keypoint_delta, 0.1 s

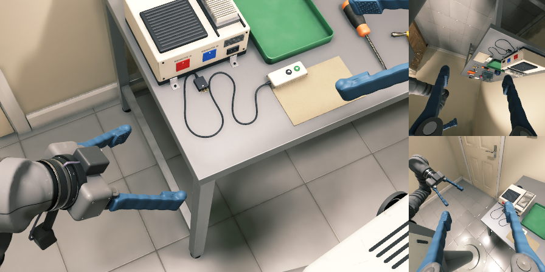R 214 562 418, -80 58 18, 24 2 97, 124. L -51 754 329, 62 66 43, -61 6 79, 124. Camera 1059, 4 89 45, 100 -4 0

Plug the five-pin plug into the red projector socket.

R500500500500500501500500501 L533520547457525487494510524
